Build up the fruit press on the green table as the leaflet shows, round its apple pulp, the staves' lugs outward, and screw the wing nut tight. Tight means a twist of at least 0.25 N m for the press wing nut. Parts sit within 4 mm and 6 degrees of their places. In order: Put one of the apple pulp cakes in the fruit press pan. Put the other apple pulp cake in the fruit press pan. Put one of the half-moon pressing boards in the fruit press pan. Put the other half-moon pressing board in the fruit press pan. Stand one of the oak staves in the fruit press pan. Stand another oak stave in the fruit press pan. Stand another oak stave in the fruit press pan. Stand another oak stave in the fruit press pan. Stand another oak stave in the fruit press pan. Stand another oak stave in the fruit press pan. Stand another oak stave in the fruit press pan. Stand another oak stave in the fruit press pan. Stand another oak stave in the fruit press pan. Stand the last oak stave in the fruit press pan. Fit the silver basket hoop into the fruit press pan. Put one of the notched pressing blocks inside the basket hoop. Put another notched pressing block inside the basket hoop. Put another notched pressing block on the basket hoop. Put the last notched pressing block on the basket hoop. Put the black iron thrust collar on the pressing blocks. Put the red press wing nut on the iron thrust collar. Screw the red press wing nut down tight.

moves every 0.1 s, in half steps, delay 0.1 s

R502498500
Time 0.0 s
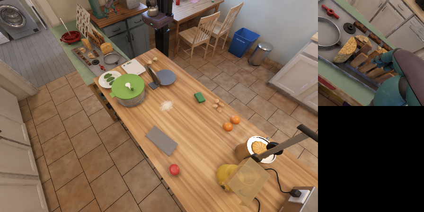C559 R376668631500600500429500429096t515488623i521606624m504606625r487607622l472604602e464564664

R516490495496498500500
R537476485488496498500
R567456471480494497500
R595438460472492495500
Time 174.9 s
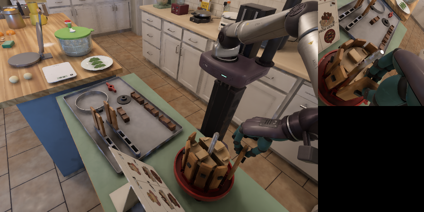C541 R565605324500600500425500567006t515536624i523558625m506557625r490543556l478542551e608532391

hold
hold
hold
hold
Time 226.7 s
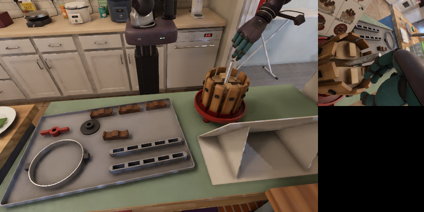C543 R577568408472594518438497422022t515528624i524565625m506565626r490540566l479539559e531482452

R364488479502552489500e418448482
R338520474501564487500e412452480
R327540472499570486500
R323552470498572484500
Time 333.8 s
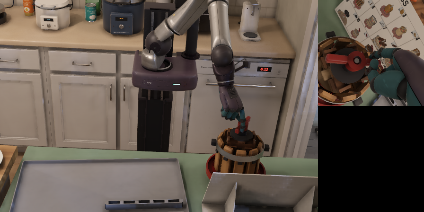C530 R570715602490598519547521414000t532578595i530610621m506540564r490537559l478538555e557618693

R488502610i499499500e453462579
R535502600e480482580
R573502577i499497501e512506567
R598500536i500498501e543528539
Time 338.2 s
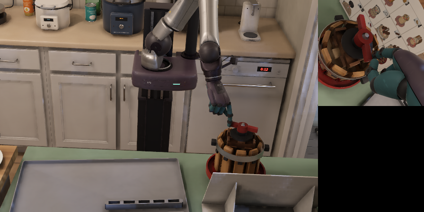C530 R562717612490598518547521414000t532578595i528610621m506540564r490537559l478538555e550613699

Ri501498501
R499498511
R504498523
R505498530i501499500
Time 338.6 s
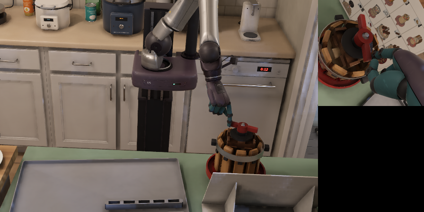C530 R562717613490598518547521414000t532578595i528609622m506540564r490537559l478538555e550613699

hold
hold
hold
hold
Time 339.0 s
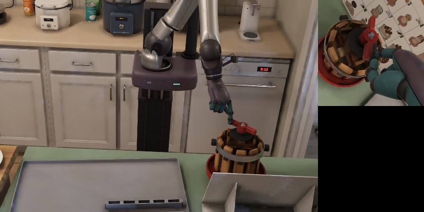C530 R563717616490598518547521414000t532578595i529609622m506540564r490537559l478538555e549612702

R508500515
R514500525
R513500526i501500500
hold
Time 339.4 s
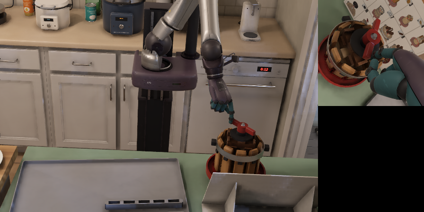C530 R565717618490598518547521414000t532578595i529609622m506540564r490537559l478538555e549612704

hold
Ri500500499
R499498501i500500499
Ri500501500
R505498506
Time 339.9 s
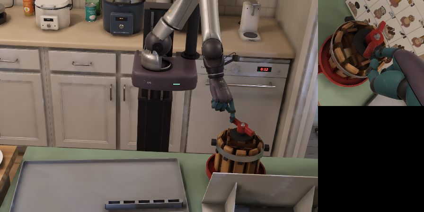C530 R565717620490598519547521414000t532578595i529609621m506540564r490537559l478538555e549612705

R516498515i500500501
R520498520
hold
R505500509
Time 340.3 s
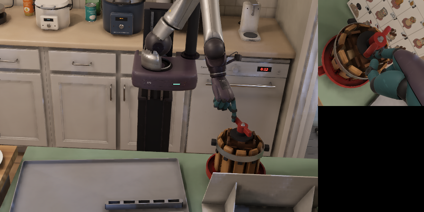C530 R568717621490598518547521414000t532578595i528610622m506540564r490537559l478538555e550612707

Ri501501499
hold
Ri501500500
R501498501i501500500
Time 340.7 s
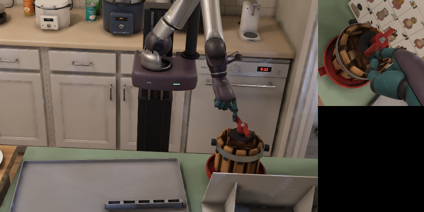C530 R568717622490598518547521414000t532578595i529610621m506540564r490537559l478538555e550612708

R510498505
R519498510e504502507
R518500511
hold
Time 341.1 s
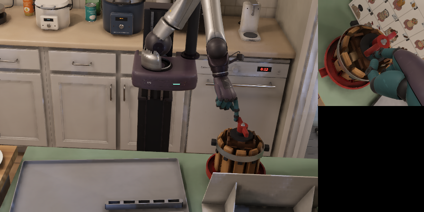C530 R570717622490598518547521414000t532578595i529610621m506540564r490537559l478538555e550612708

hold
hold
hold
R504498502
R511498503
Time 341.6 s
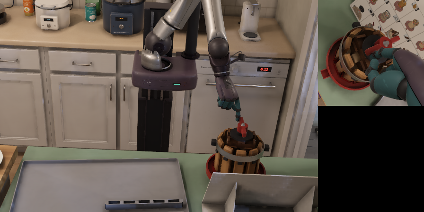C530 R571717623490598518547521414000t532578595i529610621m506540564r490537559l478538555e550612709

hold
hold
hold
hold
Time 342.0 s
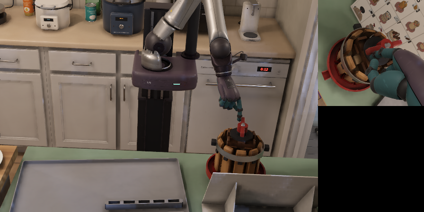C530 R573717623490598518547521414000t532578595i529610621m506540564r490537559l478538555e551613709

R504498502
R510500502
R510500502
hold
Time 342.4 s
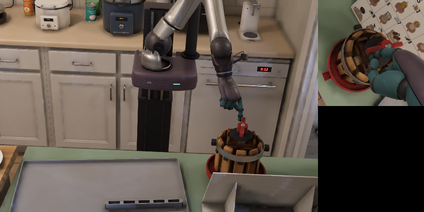C530 R574717623490598518547521414000t532578595i529610621m506540564r490537559l478538555e552614709

R501498501
hold
hold
hold
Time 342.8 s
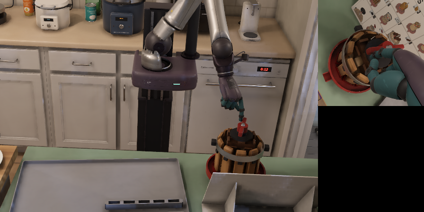C530 R575717623490598518547521414000t532578595i529609621m506540564r490537559l478538555e552614710

R504498502
R510498502
R510498502i501501499
Ri501502499
hold
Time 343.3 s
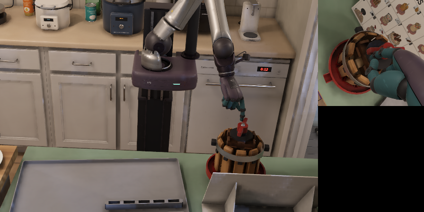C530 R576717623490598518547521414000t532578595i528609622m506540564r490537559l478538555e553614710

R499500501
hold
hold
hold
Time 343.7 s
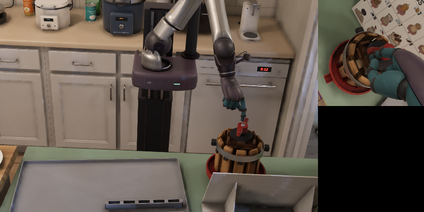C530 R576717623490598518547521414000t532578595i529610621m506540564r490537559l478538555e553614710

hold
R497500500
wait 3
R504498499i500501500
R510498499
R510500499
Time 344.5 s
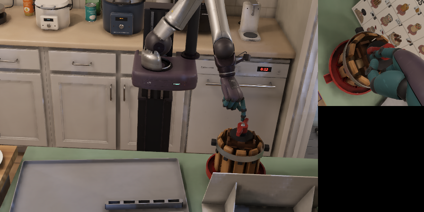C530 R577718623490598518547521414000t532578595i529610621m506540564r490537559l478538555e553614710

hold
hold
hold
hold
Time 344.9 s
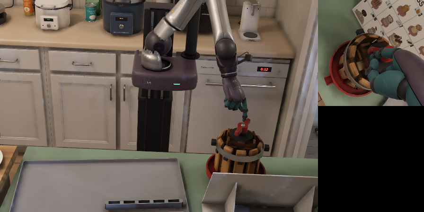C530 R578718623490598518547521414000t532578595i529610621m506540564r490537559l478538555e555615710

R504498499
R510498496
hold
hold
hold
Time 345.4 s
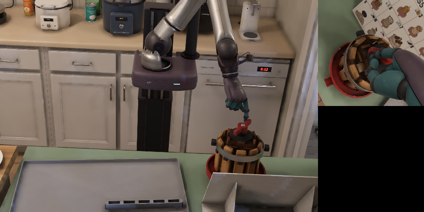C530 R579718622490598518547521414000t532578595i529610621m506540564r490537559l478538555e556616709

hold
R504500496
R510500494
hold
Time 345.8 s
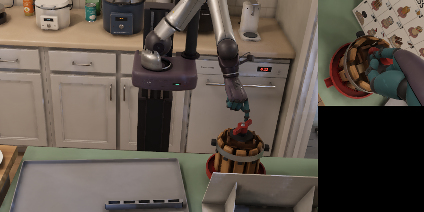C530 R580718622490598518547521414000t532578595i529610621m506540564r490537559l478538555e556616709

R506498498
hold
Ri501502499
hold
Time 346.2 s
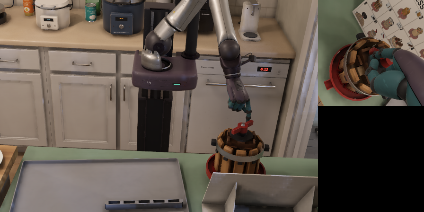C530 R581718621490598518547521414000t532578595i528609622m506540564r490537559l478538555e557617709

hold
hold
R504498496
R510500491
Ri501502499
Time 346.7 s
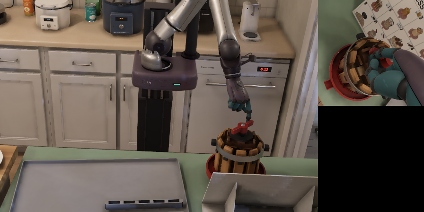C530 R581718621490598519547521414000t532578595i529609621m506540564r490537559l478538555e557617709

R506500495
hold
Ri502506498
hold
Ri502508497
R501500499
R504500496
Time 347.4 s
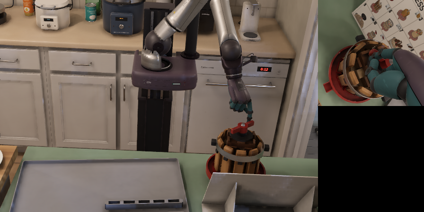C530 R583718620490598518547521414000t532578595i528606623m506540564r490537559l478538555e558618708

R506498495i503509496
hold
Ri503510496
R500498497i503509496
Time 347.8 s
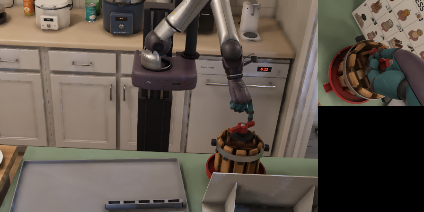C530 R583718620490598518547521414000t532578595i528608622m506540564r490537559l478538555e559618708

R499498499i503508496
hold
hold
R502498496
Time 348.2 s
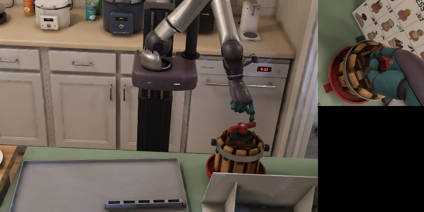C530 R583718619490598519547521414000t532578595i530613620m506540564r490537559l478538555e559618708

R506498492i501505498
hold
R502498496i500501500
Ri500501500
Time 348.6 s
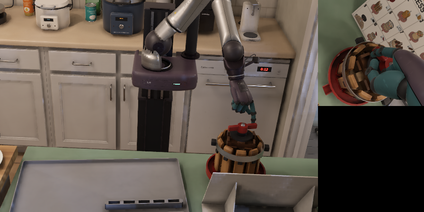C530 R584718618490598519547521414000t532578595i531616619m506540564r490537559l478538555e560619707

Ri499500500
Ri499497501
Ri498496501
R497500500i499496502
R502500493i499497501
R505500488
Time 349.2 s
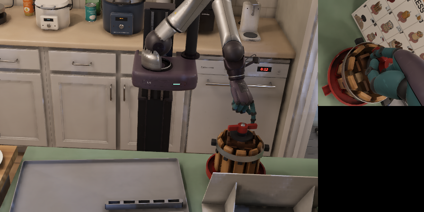C530 R584718618490598518547521414000t532578595i529612620m506540564r490537559l478538555e560619707

R506498489
hold
R500498497i500501500
Ri501503499
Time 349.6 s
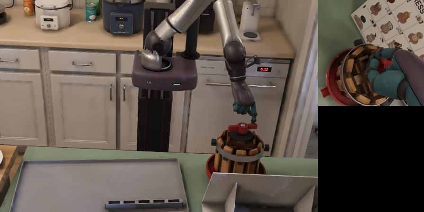C530 R585718616490598519547521414000t532578595i528607622m506540564r490537559l478538555e561620706

Ri501503499
Ri501504499
R500498497
R502498490i501506498
R502498487
hold
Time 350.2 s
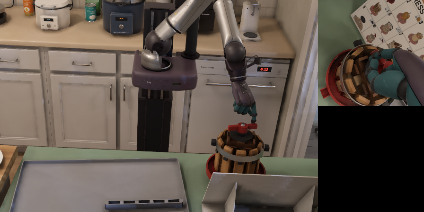C530 R586718616490598519547521414000t532578595i529606623m506540564r490537559l478538555e561620705

Ri500507497
Ri500508497
Ri500508497
R499498499i501508497
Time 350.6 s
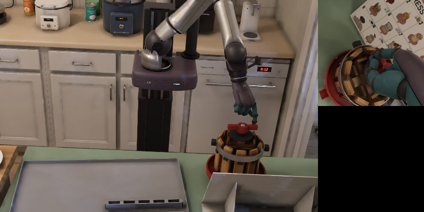C530 R586718615490598519547521414000t532578595i529608622m506540564r490537559l478538555e562621704

hold
hold
R499498490i500504498
R501500477i500502499
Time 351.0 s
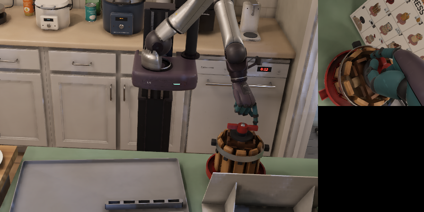C530 R586718614490598519547521414000t532578595i529613620m506540564r490537559l478538555e562621704

R502500475i500501499e506506476
R498500480i499503499
Ri498506498
hold
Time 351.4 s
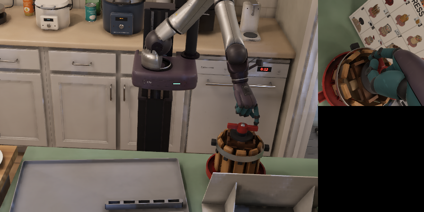C530 R587718612490598518548521415000t532578595i531606623m506540564r490537559l478538555e562621701

Ri497508497
hold
R494500500i496509496
R487500525i496510496
R476500551i495512495
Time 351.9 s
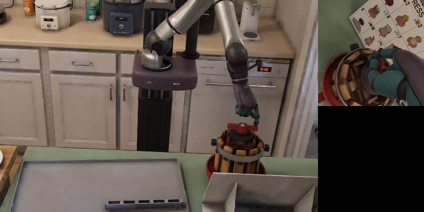C530 R587718612490598518548521415000t532578595i531606622m506540564r490537559l478538555e562621701

R455500564i495510496
R437498564i498502499
R422498545i502495502
R414500520i502493503
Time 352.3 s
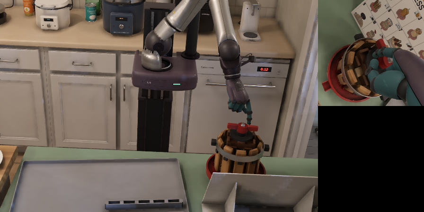C530 R578718622490598518547520414000t532578595i527615619m506540564r490537559l478538555e555615709

R414500488i502495502e459474475
R422500470
R447500470
hold
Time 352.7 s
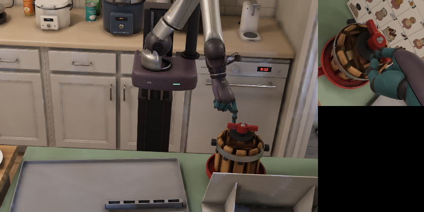C530 R566718619490598518547521414000t532578595i529610621m506540564r490537559l478538555e550612706

hold
hold
hold
R491498487
